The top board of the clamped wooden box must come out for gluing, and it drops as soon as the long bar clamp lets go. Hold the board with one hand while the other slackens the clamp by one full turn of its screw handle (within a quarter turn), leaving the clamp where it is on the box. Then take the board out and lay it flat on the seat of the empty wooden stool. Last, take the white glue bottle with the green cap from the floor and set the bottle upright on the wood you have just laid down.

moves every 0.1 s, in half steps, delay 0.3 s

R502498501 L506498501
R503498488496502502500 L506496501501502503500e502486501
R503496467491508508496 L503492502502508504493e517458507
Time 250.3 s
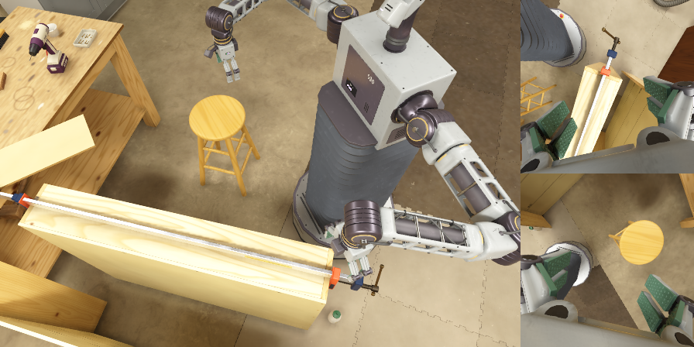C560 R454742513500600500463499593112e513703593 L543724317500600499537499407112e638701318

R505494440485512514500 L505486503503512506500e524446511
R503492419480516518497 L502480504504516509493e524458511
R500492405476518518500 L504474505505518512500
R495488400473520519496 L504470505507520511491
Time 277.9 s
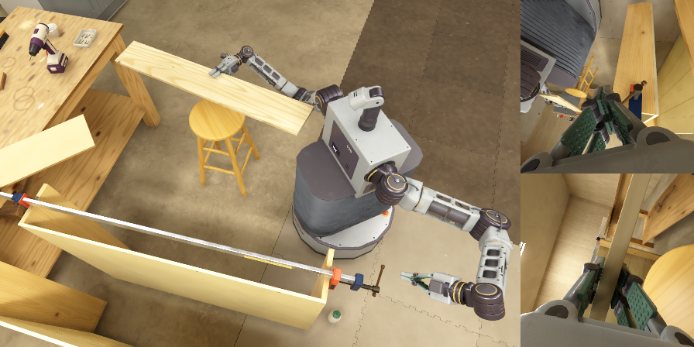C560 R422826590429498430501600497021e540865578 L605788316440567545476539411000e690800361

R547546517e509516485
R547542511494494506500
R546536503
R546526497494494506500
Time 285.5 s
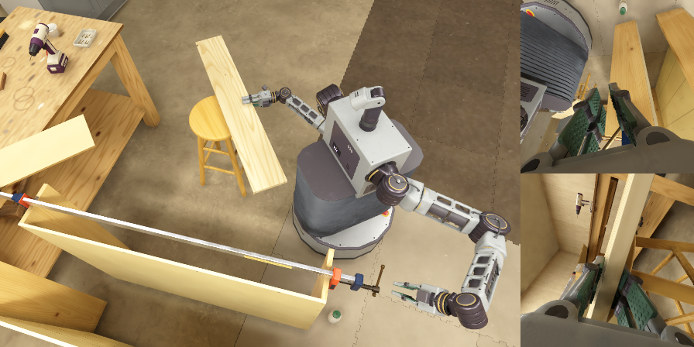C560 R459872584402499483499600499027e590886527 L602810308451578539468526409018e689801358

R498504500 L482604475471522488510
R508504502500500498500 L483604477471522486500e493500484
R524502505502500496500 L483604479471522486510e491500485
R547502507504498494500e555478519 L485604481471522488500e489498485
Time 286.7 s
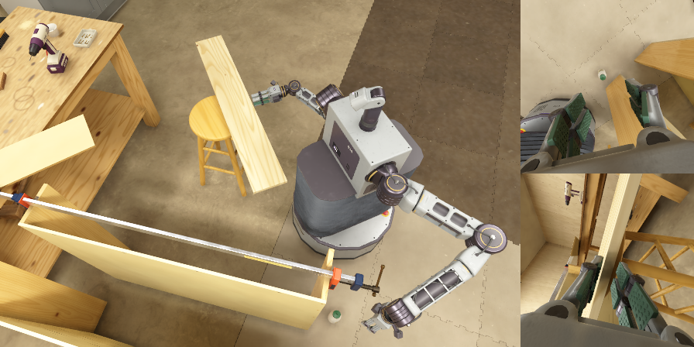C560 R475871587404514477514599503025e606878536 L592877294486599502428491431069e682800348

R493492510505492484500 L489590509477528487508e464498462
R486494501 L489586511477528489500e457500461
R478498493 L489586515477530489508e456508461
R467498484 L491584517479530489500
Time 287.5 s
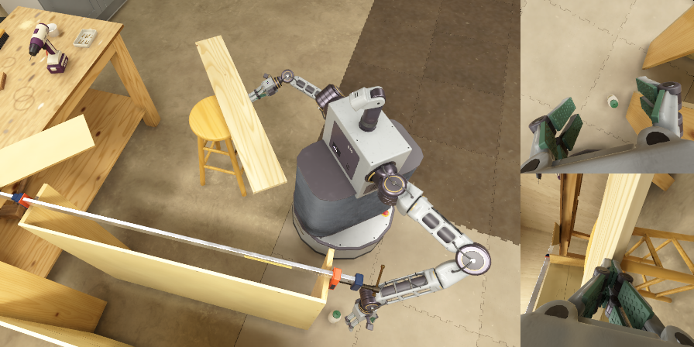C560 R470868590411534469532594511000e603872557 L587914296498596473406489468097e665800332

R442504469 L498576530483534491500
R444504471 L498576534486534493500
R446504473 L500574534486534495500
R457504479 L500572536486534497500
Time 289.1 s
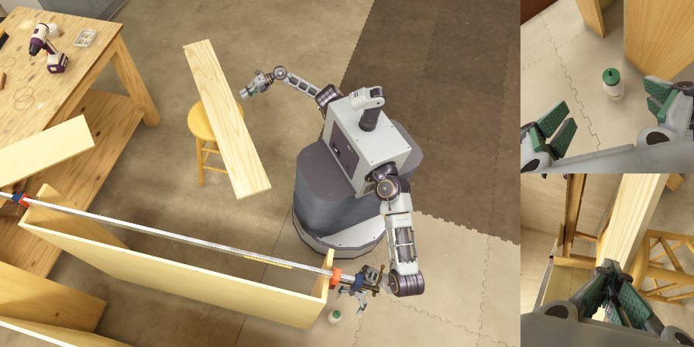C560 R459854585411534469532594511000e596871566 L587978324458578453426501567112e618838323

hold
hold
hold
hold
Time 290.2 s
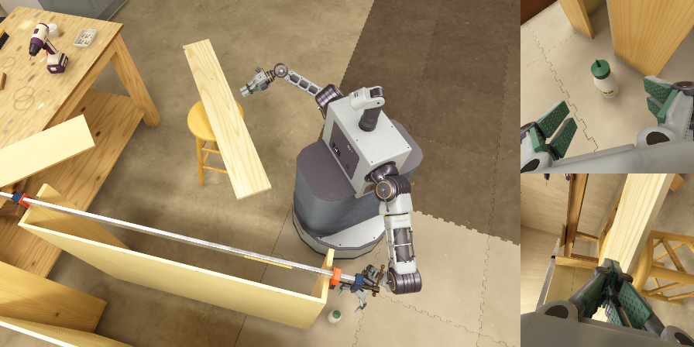C560 R460851585411534469532594511000e596871567 L588983328451576456433500574112e620844326

L485520483500500500492e505516510
L476532473
L470540468500500500496
L468544466
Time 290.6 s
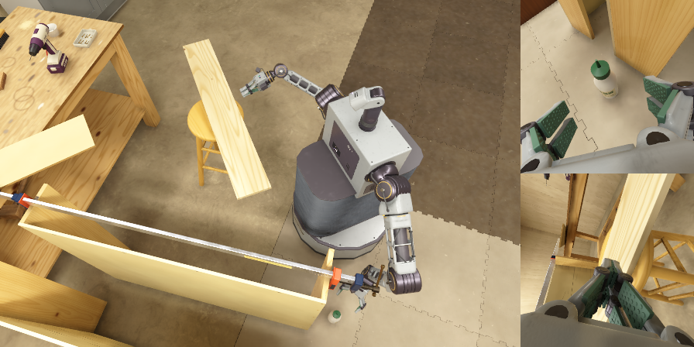C560 R459851585411534469532594511000e596871567 L587984327451576456433500574111e620844326

L468546468500500500497
L470546468
L470546470
L472540476
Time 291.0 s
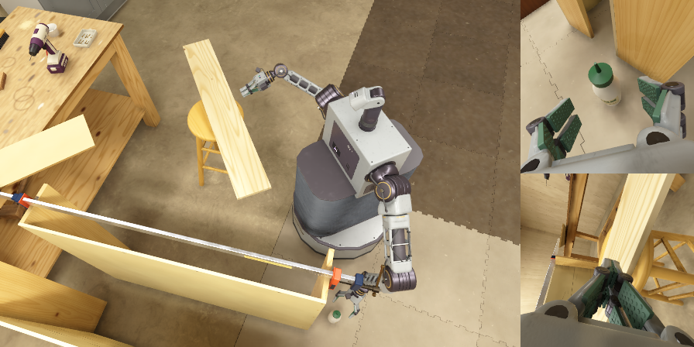C560 R459851585411534469532594511000e596870567 L581993320451575456433500574100e617851330

L479534481
L487524485
L489514489500498498497
L496506494
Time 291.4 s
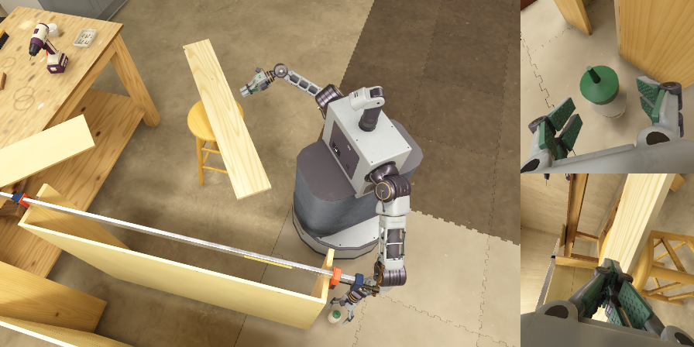C560 R459851585411534469532594511000e596870567 L575999315451575456433500575098e612859336

L498500498500500500500
hold
L500498502500500500460
L500498502500500500460
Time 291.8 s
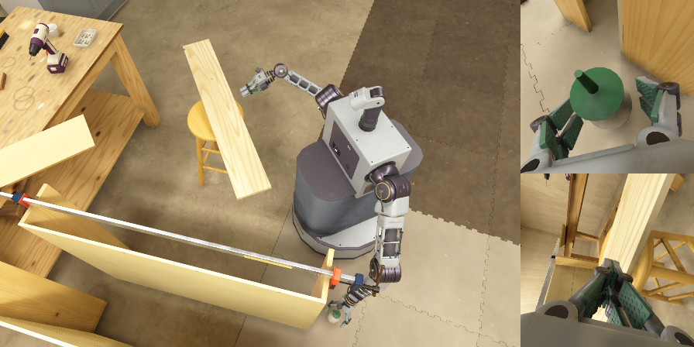C560 R459851585411534469532594511000e596870567 L572999312452576456433500574095e610863340

L500498500500500500466
hold
hold
hold
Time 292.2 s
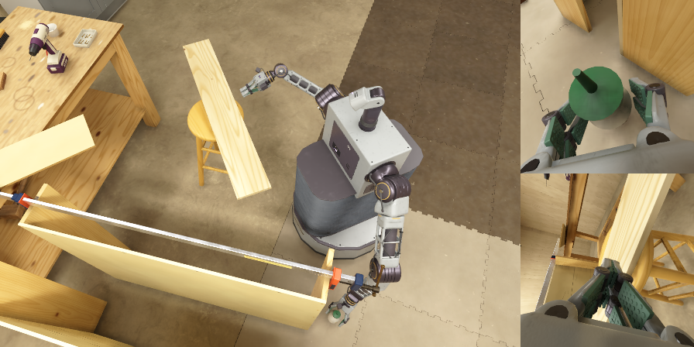C560 R459851585411534469532594511000e596870567 L572999312452576456433500574079e610863340

L500498500500500500492
hold
hold
R502496502 L500496500
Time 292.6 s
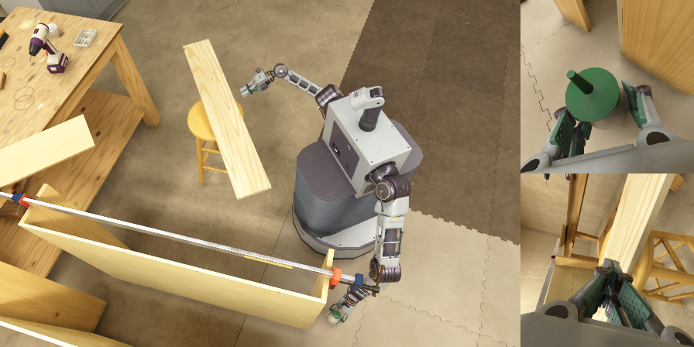C560 R459851585411534469532594511000e596870567 L572999312452576456433500574059e610863340

R502490502e498494500 L500492500500500500504e496494500
R502484500e498486500 L500484500e496488502
R500476500e500478500 L500474500e498480502
R502470500e500470500 L500468500e500472502
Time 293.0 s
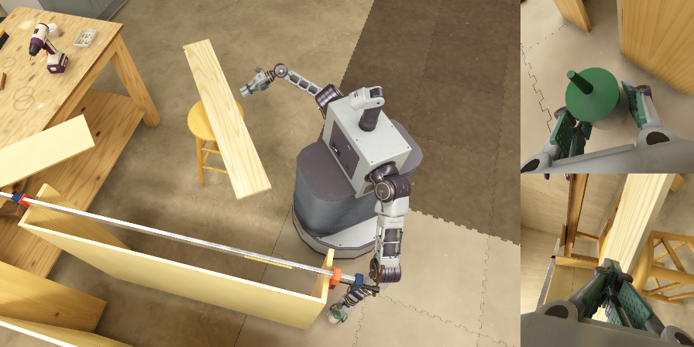C560 R459851585411534469532594511000e596870567 L572999312452576456433500574058e610863340

R502464502e500464500 L500460500e500466500
R502458500e500458500 L500454500e500458500
R500450500e498454502 L500448500e500452498
R500442500e496452504 L500444500e502448494
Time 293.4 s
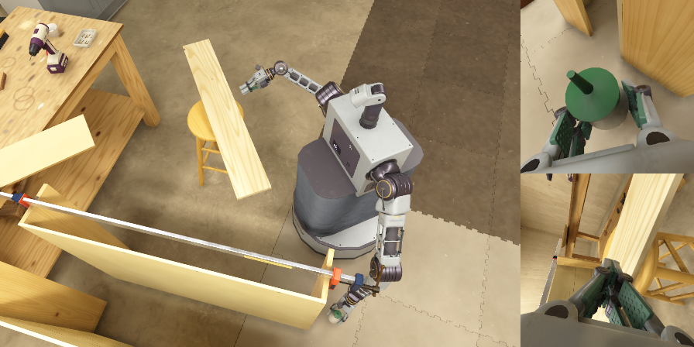C560 R460846585411534469532594511000e596866567 L572999312452576456433500574058e609859340

R502444502e498452506 L500444500e502448492
R502448502e498454504 L500446498e502450494
R502454500e500456500 L502452500e500456500
R502454500e500456500 L502454500e500458502
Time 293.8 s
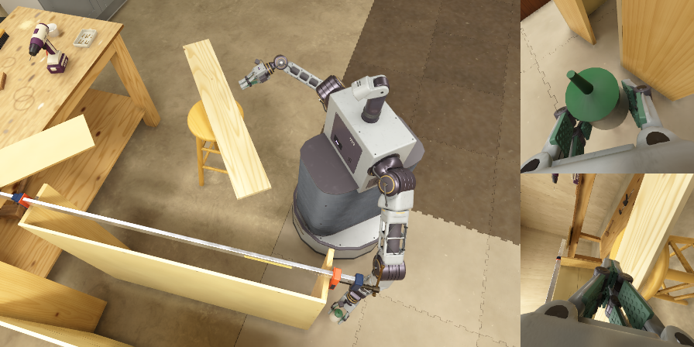C560 R459835585411534469532594511000e595857567 L572991312452576456433500574058e609849339

R502456500e500456500 L500454502e500458502
R502454502e498456500 L500452500e500456500
R500452500e498456500 L502452500e500456500
R500454500e498456500 L502454500e500458502
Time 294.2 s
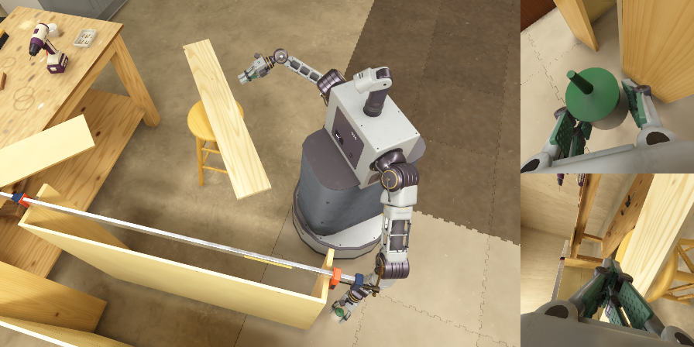C560 R460825585411534469532594511000e595847568 L572981312452576456433500574058e610839339

R502454500e500456500 L500452500e500456500
R502456502e500456500 L500454502e500458502
R502452502e500456502 L500452500e500456500
R502454500e498456500 L500454502e500458502
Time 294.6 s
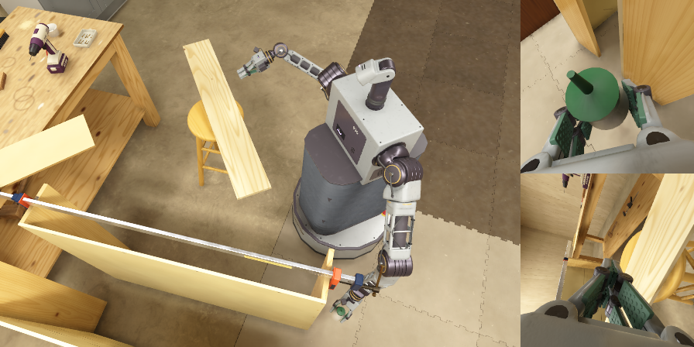C560 R459817585411534469532594511000e595838568 L572973312452576456433500574058e610829339

R502454500e500456500 L500452500e500456500
R502456500e500456500 L502454500e498458502
R502452502e498456502 L502452500e500456500
R502454502e498456500 L500454500e500458500
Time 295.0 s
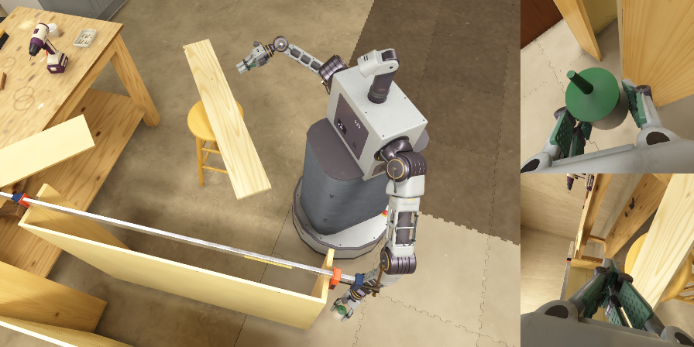C560 R459807585411534469532594511000e595829568 L572962312452576456433500574058e610820339

R500454502e498456502 L500452500e500456500
R502458500e500456500 L500454500e498458502
R502454500e500456500 L500454500e500458500
R502454500e498458502 L500454500e500458500
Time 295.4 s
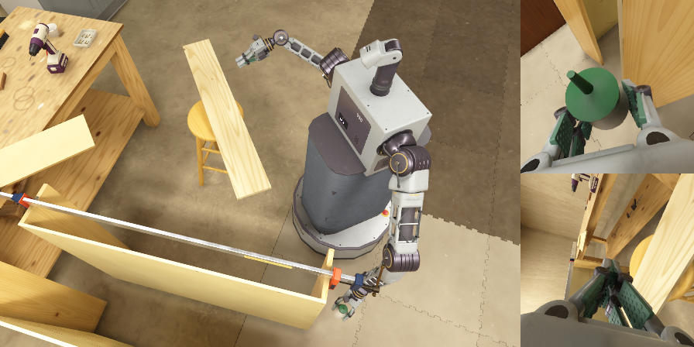C560 R459797585411534469532594511000e595819568 L572953312452576456433500574058e610811339

R502456502e498458500 L502456502e500460500
R502458502e498458500 L502456500e500460502
R502454502e498458502 L502452502e500456500
R502454500e498456502 L500452500e500456500
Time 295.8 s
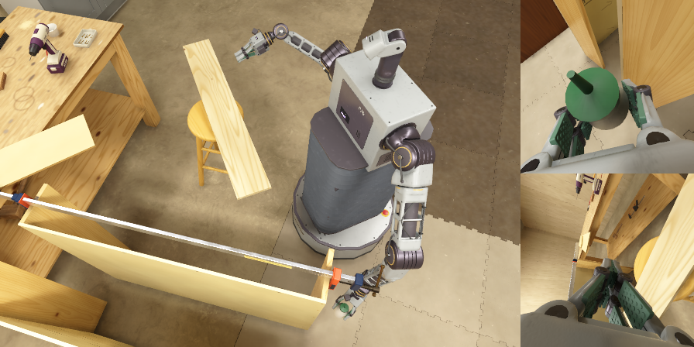C560 R459789585411534469532594511000e595810568 L572945312452576456433500574058e610802339

R502454500e498456500 L500454500e500458500
R502456500e500458500 L500456500e500460502
R502456502e498458500 L500454500e500460502
R502454502e498456500 L502452500e500458500
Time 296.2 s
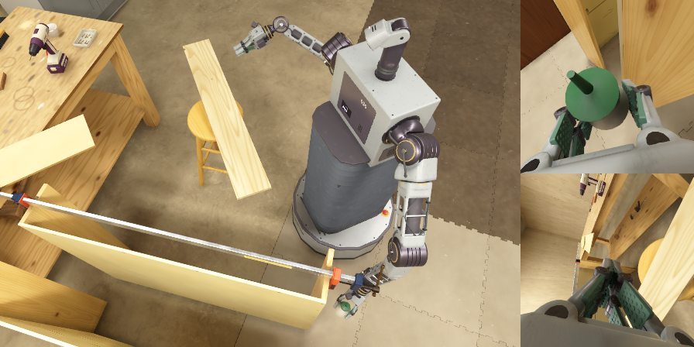C560 R459779585411534469532594511000e595801568 L572935312452576456433500574058e610792338

R502452502e498456502 L502452502e500456500
R502454500e500456502 L500454500e498458500
R502460500e500458500 L500458500e498462504
R502468500e502460496 L500466500e497470512
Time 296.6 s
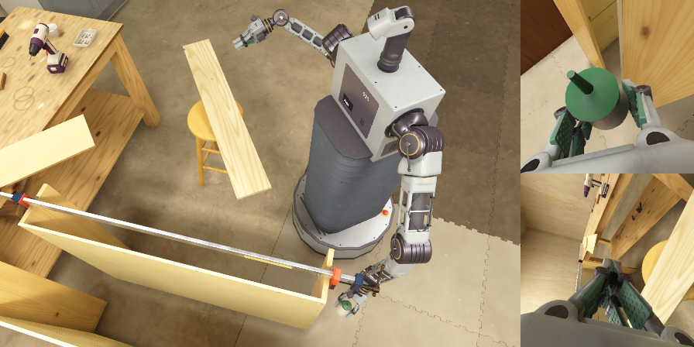C560 R459770585411534469532594511000e595792568 L572926312452576456433500574058e610783339

R502476502e500468496 L502474502e497478512
R502482502e500480498 L500480500e496486506
L502488502
R502494502
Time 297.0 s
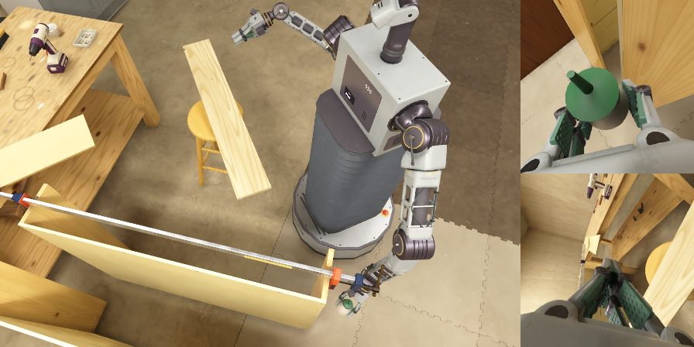C560 R459763584411534469532594512000e596783567 L572918312452576456433500574058e609775340

hold
L500494498
hold
hold
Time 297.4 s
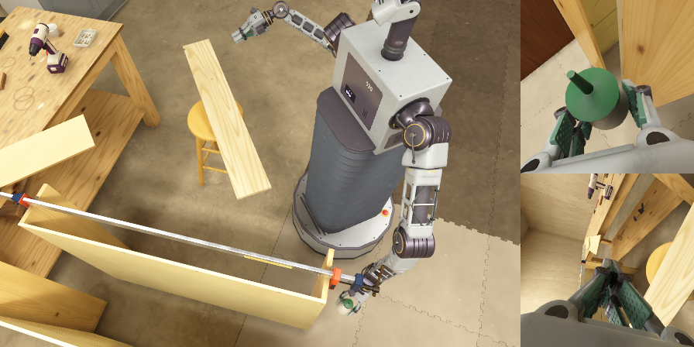C560 R459761585411534469532594511000e596780567 L572917312452576456433500574058e609773340

L501490514500502502500
L500482536500506502500
L494474564500510500500
L487466589500514500500
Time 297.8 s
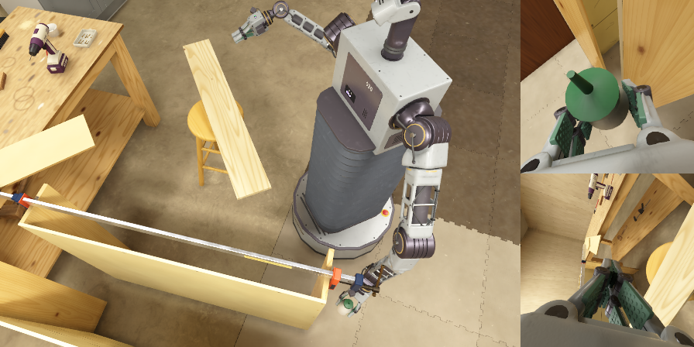C560 R459761585411534469532594511000e596781567 L572917312452576456433500574058e609773340

L480460603500518500500
L476458606500520502500e495482484
L470456602500520502500e489484487
L466456598500520502500e489486489
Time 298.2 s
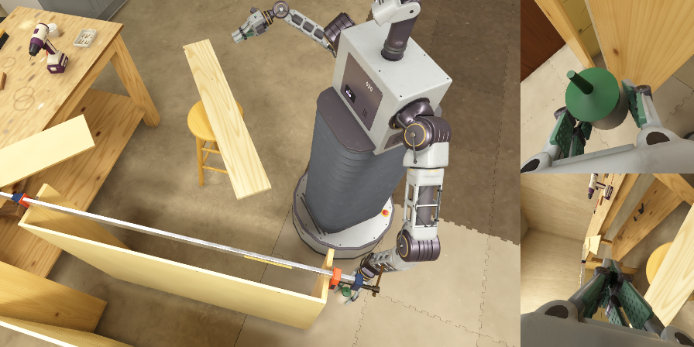C560 R460761585411534469532594511000e596781567 L570912327449576460439500579058e610770337

L460452595500520502500e489486491
R502496500 L454450593502520500500e485488491
L447448587502518500500e481486491
L441446582500518502500e477488491
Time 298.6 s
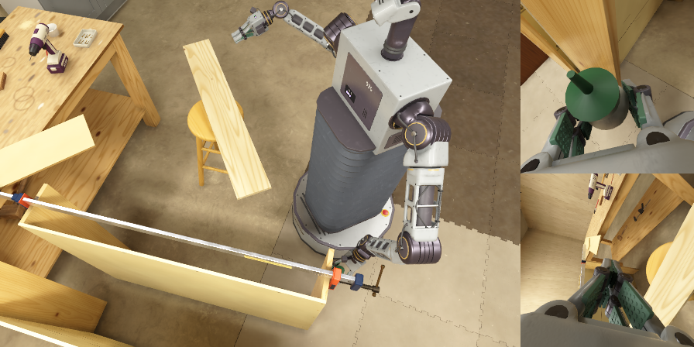C560 R459761585411534469532594511000e596781567 L564903348443576468451500587058e609766334

L437442576500518502500e476486493
L432440570500518502500e472484494
L428438565502516502500
L426438563502514500500
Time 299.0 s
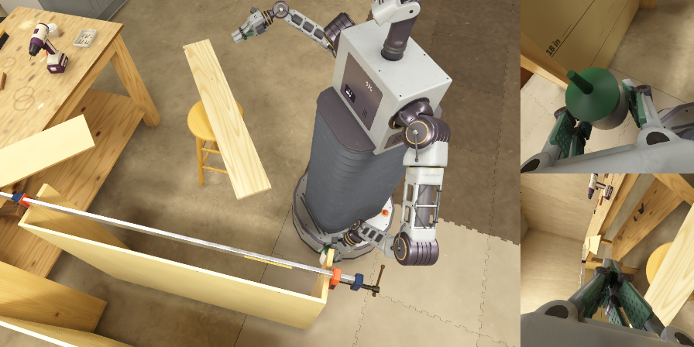C560 R459761585411534469532594511000e596781567 L552892366439576475463501593058e605763332

L423436559500514500500
L425434559500514502500
L425434559500512502500
L428434561500510502500e450488505
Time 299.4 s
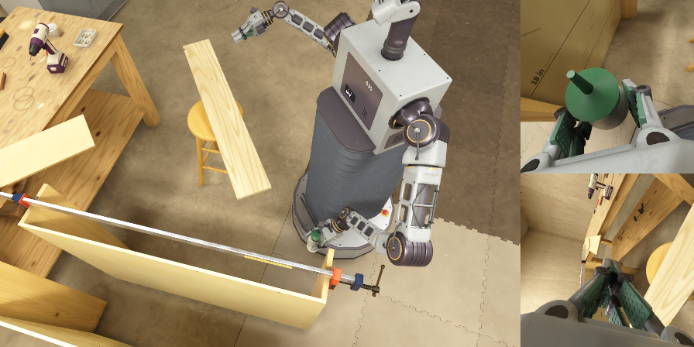C560 R459761585411534469532594511000e596780567 L539881378437576482472500596058e599760330

L428436563500510502500e444488507
L430438566502510500500
L432438568502508500500
L434440570500508502500
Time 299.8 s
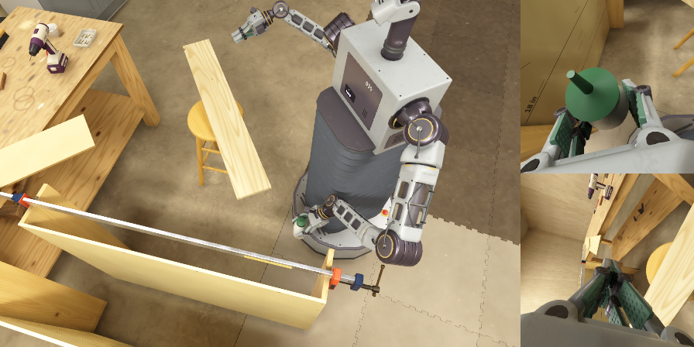C560 R459761585411534469532594511000e596780567 L521867392436576487481501598058e590757331

L437442576500510502500
L439444578500510500500
L439448582502508500500
L441452584502508502500e433496546
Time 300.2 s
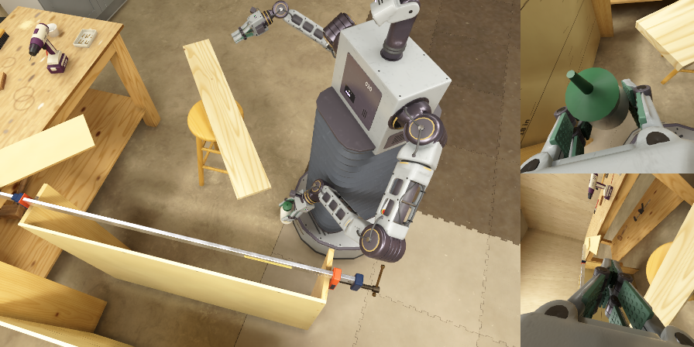C560 R459761585411534469532594511000e596781567 L507855407435576491488501599058e579756334

L441456586502508502500e433496552
L443460588500508500500
L443464590500510500500
L444468592500510502500
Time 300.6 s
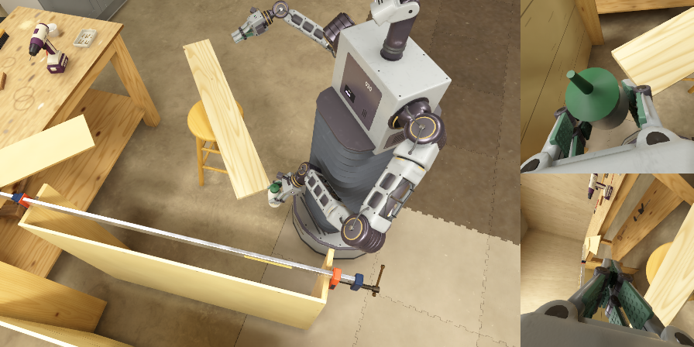C560 R459761585411534469532594511000e596781567 L494845424435576496494500600058e566755342

L441472590502510502500
L442478592502510500500
L439484590502510500500
L441490588500510502500
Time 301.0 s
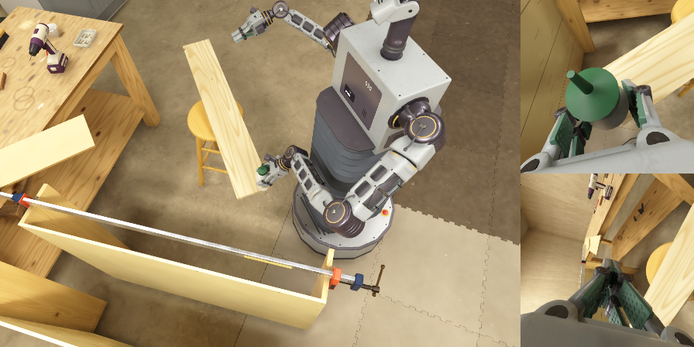C560 R459761585411534469532594511000e596780567 L481839443435576500500501600058e553755355

L443496582500508502500
L449504575502508500500
L458514561502508500500
L467520546500506502500
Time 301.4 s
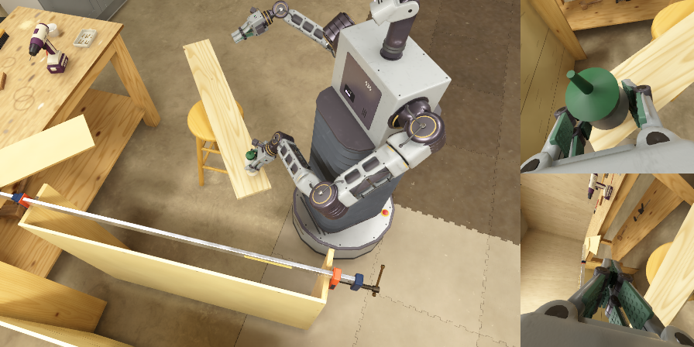C560 R459761585411534469532594511000e596780567 L467837462435576504507501600058e543756372

L478526529500504502500
L487532519
L494524506
L502510502
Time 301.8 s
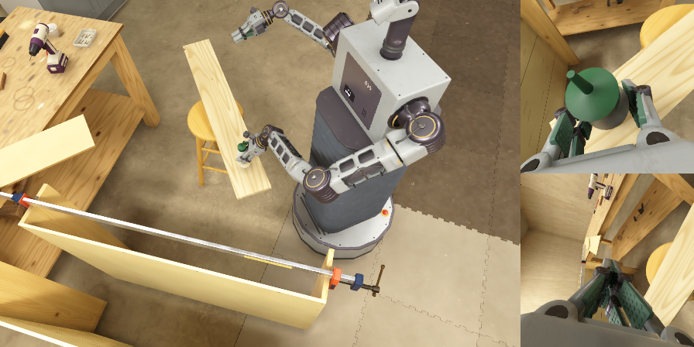C560 R459761585411534469532594511000e596780567 L458840475435576507512500599058e539758387

hold
hold
hold
L502496498
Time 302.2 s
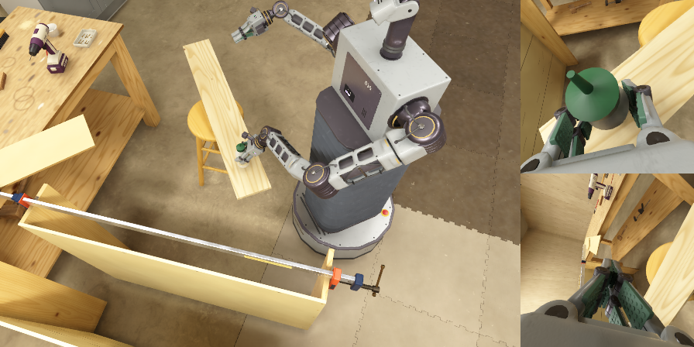C560 R459761585411534469532594511000e596780567 L456845477435575508512500599058e539760392

hold
L502496496
hold
hold
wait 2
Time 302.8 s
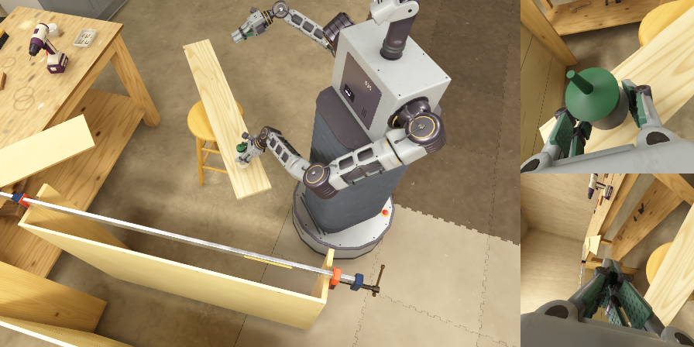C560 R459761585411534469532594511000e596780567 L457845476435576508512500599058e540760392

L504500500
L504506500
L502508500
L502508498
L502508498
L502496498
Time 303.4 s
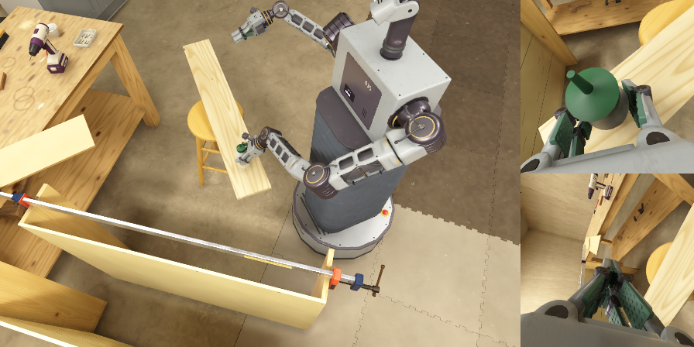C560 R459761585411534469532594511000e596780567 L457846476435576508512500599058e540760392

hold
hold
hold
L504494500
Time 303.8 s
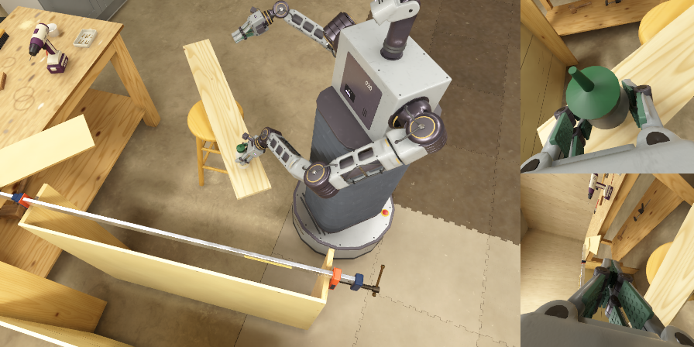C560 R460761585411534469532594511000e596780567 L457847476435575508512501599058e540761393

hold
L504496498500500500537
hold
hold
